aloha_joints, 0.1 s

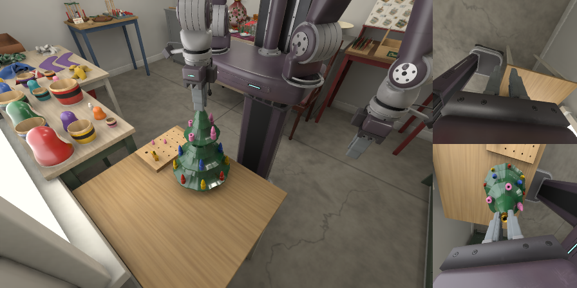R joints -35 10 27 101 1 42 -80, 357 18 1116, 0 1 -100, -91 -41 0, 15. L joints 64 7 28 127 1 18 -148, 171 416 1051, 0 -1 -100, 99 11 0, 22. Torso joints 830. Base. Camera 695 363 1429, -55 -46 -70, -65 76 1
[1.120, 0.123, 0.486, 2.222, 0.009, 0.323, -2.592, 0.23, -0.603, 0.179, 0.466, 1.756, 0.012, 0.734, -1.402, 0.16, 0.830, 0.000, 0.000, 0.000]

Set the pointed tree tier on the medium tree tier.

[1.121, 0.123, 0.486, 2.222, 0.008, 0.321, -2.591, 0.23, -0.584, 0.183, 0.480, 1.768, 0.004, 0.707, -1.416, 0.00, 0.830, 0.000, 0.000, 0.000]
